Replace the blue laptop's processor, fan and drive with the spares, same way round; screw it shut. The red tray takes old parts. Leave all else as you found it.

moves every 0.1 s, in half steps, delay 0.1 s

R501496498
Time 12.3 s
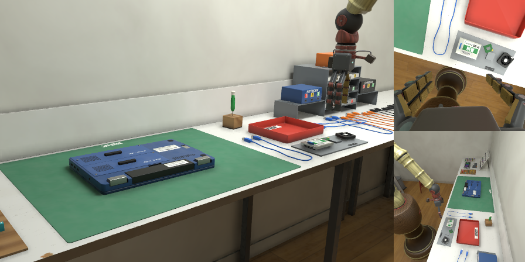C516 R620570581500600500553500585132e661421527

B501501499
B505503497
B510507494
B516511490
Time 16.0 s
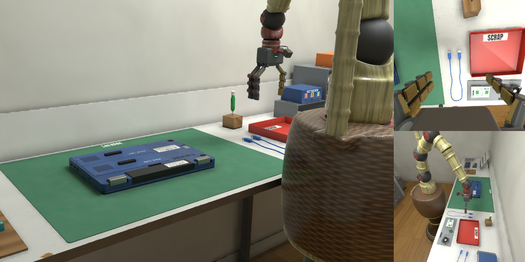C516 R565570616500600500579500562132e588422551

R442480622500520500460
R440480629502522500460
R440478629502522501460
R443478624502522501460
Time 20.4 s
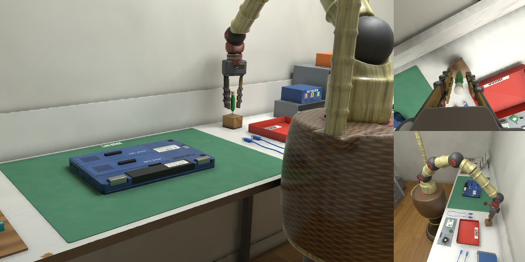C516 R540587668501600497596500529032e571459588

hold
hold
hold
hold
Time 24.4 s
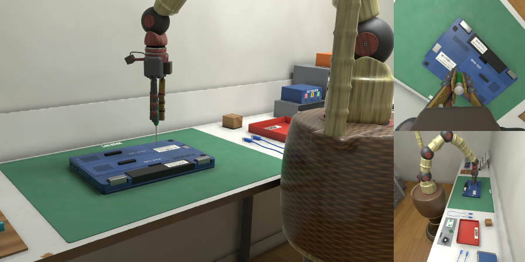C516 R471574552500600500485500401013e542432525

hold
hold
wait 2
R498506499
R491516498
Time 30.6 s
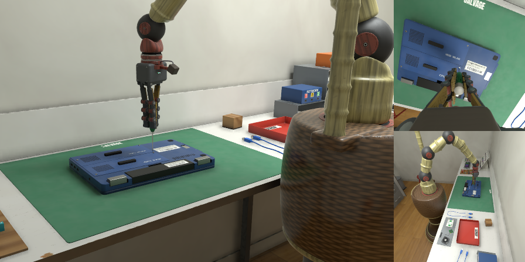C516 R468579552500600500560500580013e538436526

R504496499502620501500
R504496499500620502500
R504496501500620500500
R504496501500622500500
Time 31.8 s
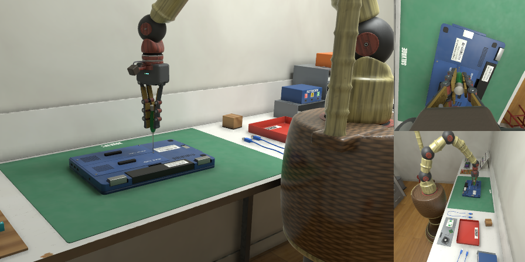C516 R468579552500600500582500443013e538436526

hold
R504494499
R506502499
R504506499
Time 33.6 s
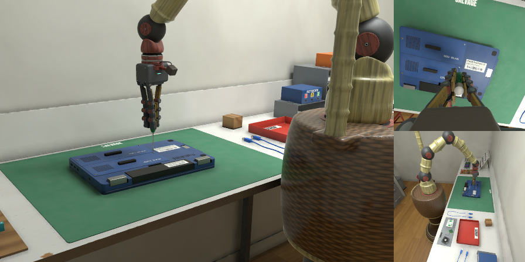C516 R468579552500600500553500585013e538436526

R503504497499376502500
R503504497498378500500
R503504497500378500500
R505504497500378500500
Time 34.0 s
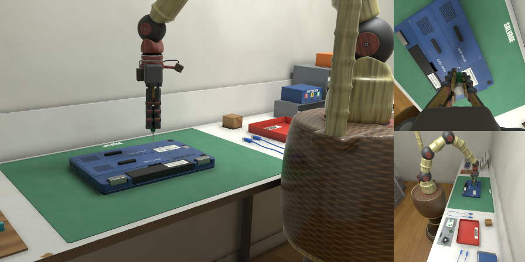C516 R468579552500600500469500595013e538436526

R505504497499378502500
R506504499498376500500
R506504499498376500500
R506504499500378500500
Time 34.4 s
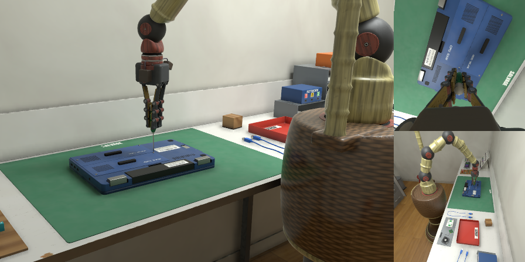C516 R468579552500600500407500538013e538436526

R506504499500378500500
R506504499500378500500
R506504501500378500500
R506504501500384502500
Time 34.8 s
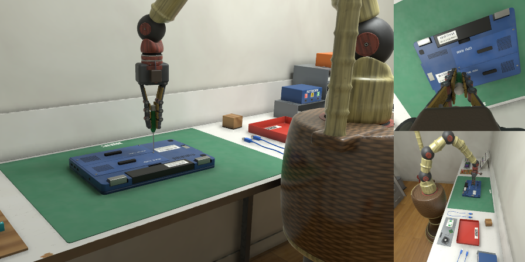C516 R468579552500600500411500454013e538436526

R504498501500424500500
R502492501500478500500
R502492500500542500500
R504492499500592502500
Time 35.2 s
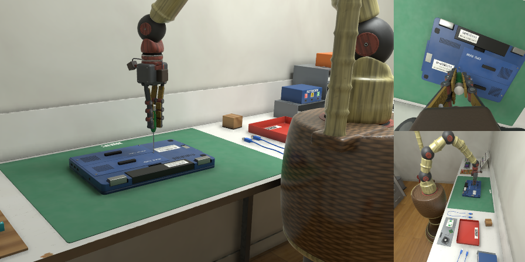C516 R468579552501600500447500415013e538436526

R503496497502616500500
R504496499502620500500
R502498500500620500500
R502496500500620500500
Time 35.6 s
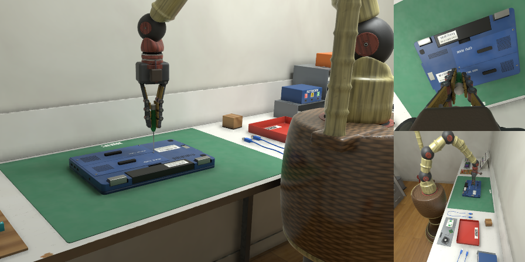C516 R468578552500600500404500474013e539436525

R502496500500620500500
R502496500500620500500
R502498500500620500500
R502496501500620500500
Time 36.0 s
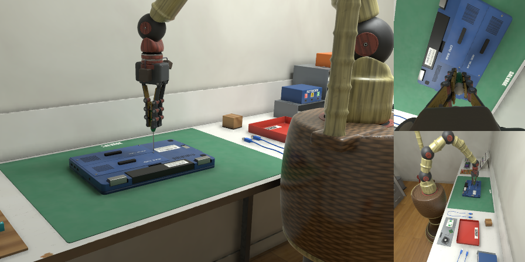C516 R468578552500600500417500556013e539436525

R502496501502622500500
R502496501502622500500
R502498500500620500500
R502496500500620500500
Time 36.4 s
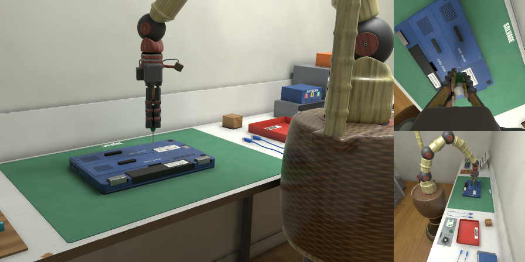C516 R468578552500600500490500599013e539436525

R502496501500620500500
R502496501500622500500
R504496501500622500500
R504496499502620500500
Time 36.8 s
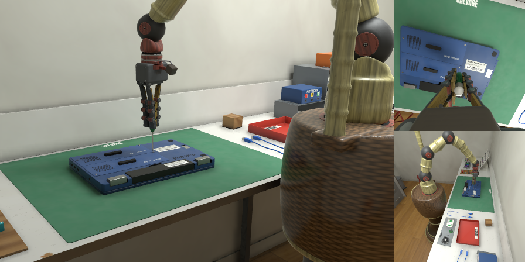C516 R468579552500600500569500572013e539436526

R504496499502620500500
R504496499502620501500
R504496501500622502500
R504498499500614500500
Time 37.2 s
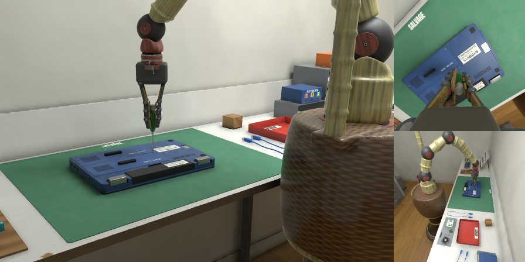C516 R468579552500600500600500494013e539436526

R506502499500572500500
R504506499500528500500
R504504499
hold
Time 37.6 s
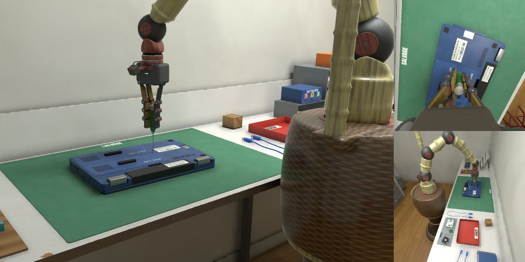C516 R468579552500600500583500444013e539436526

hold
R504504499500450500500
R504504499500402500500
R504504499500380500500
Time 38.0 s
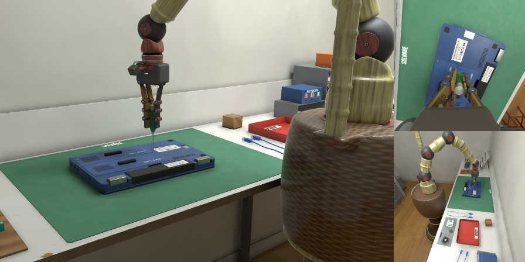C516 R468579552500600500588500453013e538436526

R502504500498378500500
R501504498498376500500
R503504497498376500500
R503504497499376502500
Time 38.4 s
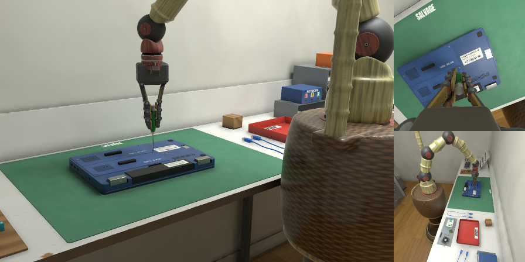C516 R468579552501600500593499536013e538437526

R503504497498376500500
R503504497498378500500
R503504495498378500500
R505504495498376500500
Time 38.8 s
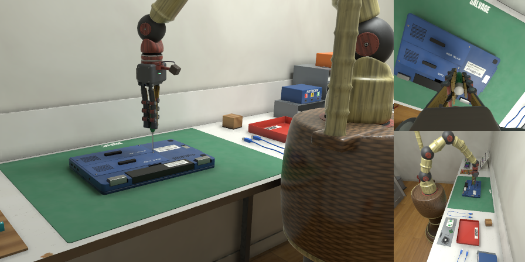C516 R468579552500600501533499594013e538436526

R505504495498376500500
R505504497498376499500
R507504496498376499500
R507504496498376499500
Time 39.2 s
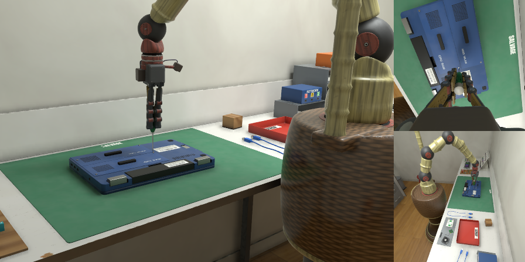C516 R468579552499600500449499586013e539436525

R507504496500378498500
R508504498500378498500
R508504498500376498500
R508504500500376500500
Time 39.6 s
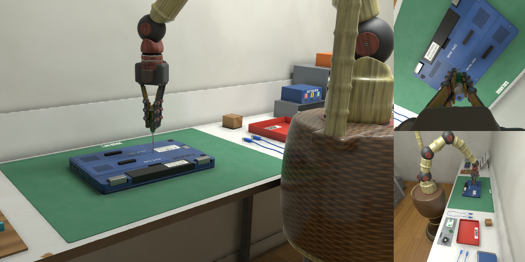C516 R468579552500600500402500517013e539436525

R508504500500376500500
R508504500500376500500
R506502501502384500500
R504498501502424500500
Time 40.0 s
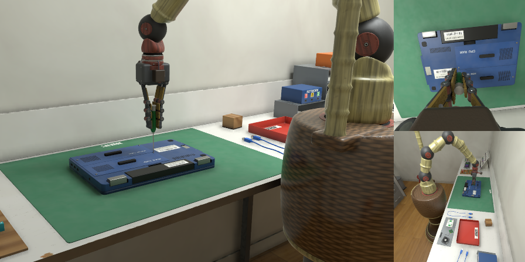C516 R468579551499600499423499436013e539436526

R502492501502476500500
R502492501500540500500
R502492500500590500500
R504494499500616500500
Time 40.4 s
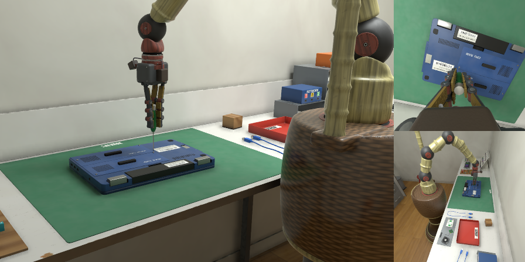C516 R468578552500600500438500422013e539436525

R501494498502620500500
R501496498502620500500
R500498500500620500500
R500498502500622500500
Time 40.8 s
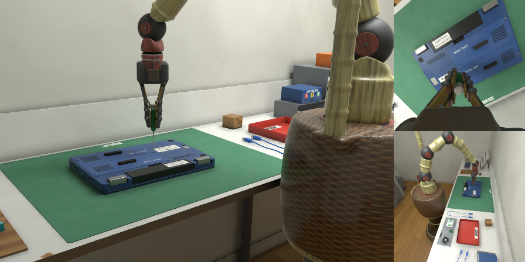C516 R468578552500600500400500494013e539436525

R502496501500622500500
R502496500500620500500
R502496500500620500500
R502496501500622500500
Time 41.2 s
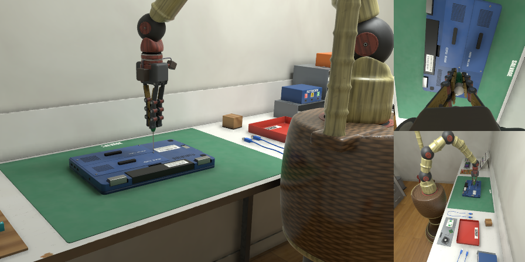C516 R468578552500600500431500572013e539436525

R502496501502622500500
R502496501502620500500
R504496499500620500500
R504496499500620500500
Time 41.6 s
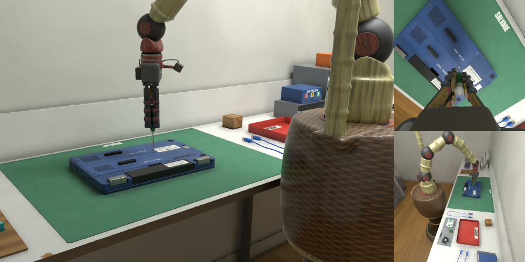C516 R468578552500600500511500599013e539436525

R504498501500620500500
R502498501502622500500
R504496501502622500500
R504496499500620502500
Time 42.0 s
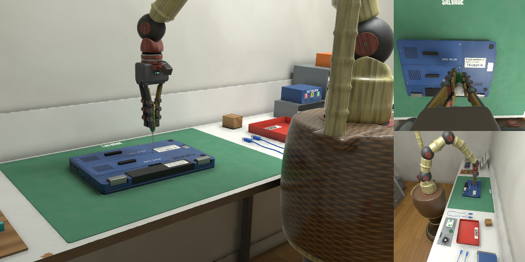C516 R468578552500600500576500565013e539436526

R504496499500620502500
R504496499500622500500
R504496499500614500500
R504502499500572500500
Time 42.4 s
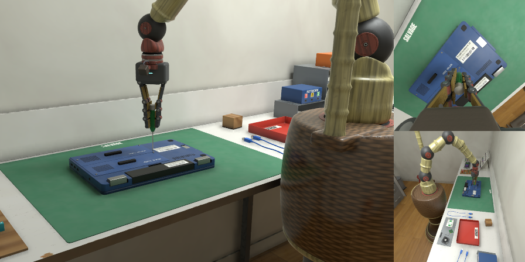C516 R468578552500600500599500484013e539436526

R506506499500528500500
hold
R506504499
hold
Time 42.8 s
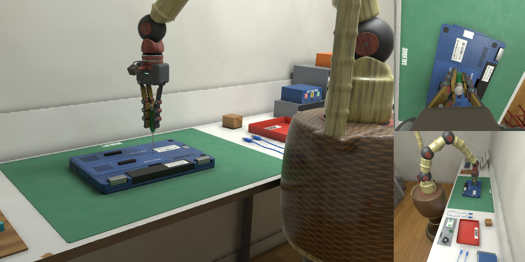C516 R468579552500600500582500443013e539436526

hold
R504504499500452500500
R504504499500402500500
R504504499500378500500
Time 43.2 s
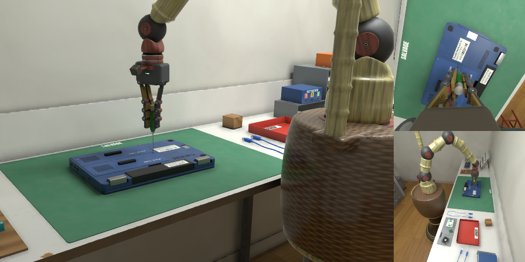C516 R468579552500600500593500462013e539436526

R504504499500378500500
R504504499500378500500
R503504497500376500500
R503504497498376500500
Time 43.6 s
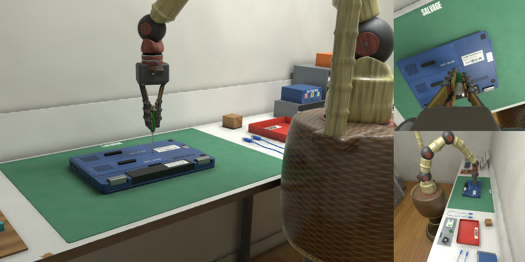C516 R468579552500600501589500546013e539437526

R503504497498376500500
R505504497498376500500
R505504497500376500500
R505504495500378498500
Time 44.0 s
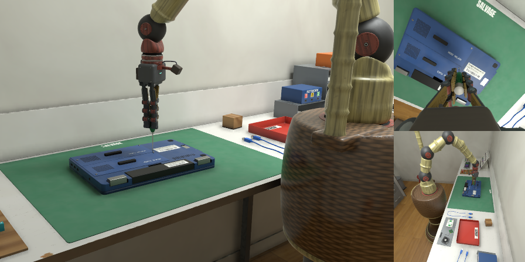C516 R468579552499600501522500597013e539437526

R505504495500378498500
R507504496498376499500
R507504496498376499500
R508504498498376499500
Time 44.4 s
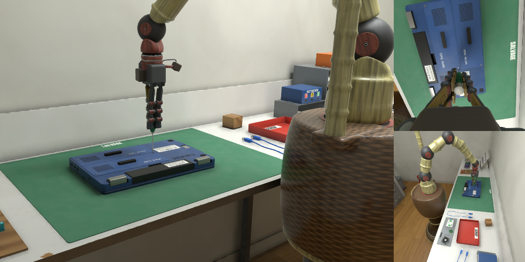C516 R468579552499600500440499580013e539436525

R507504496500376498500
R510504498500376498500
R510504498500378498500
R510504498500378498500
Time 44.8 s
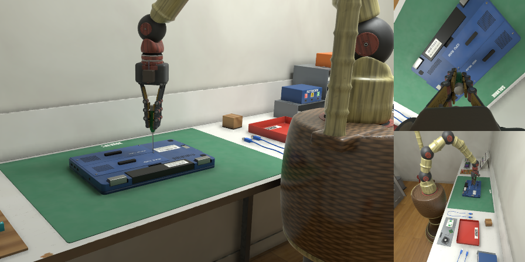C516 R468579552499600500400499506013e539436525

R508504498500376498500
R508504500500376498500
R508502500500384500500
R506498501500424500500
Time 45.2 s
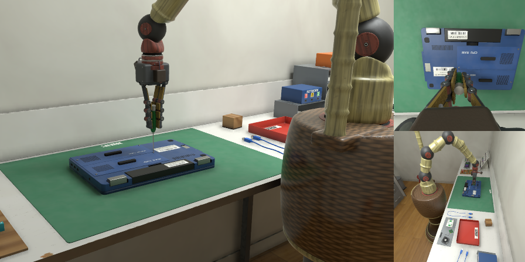C516 R468579552500600499430499428013e539436526

R504492501502476500500
R502490500501538498500
R501492498500584500500
R501496498500606500500
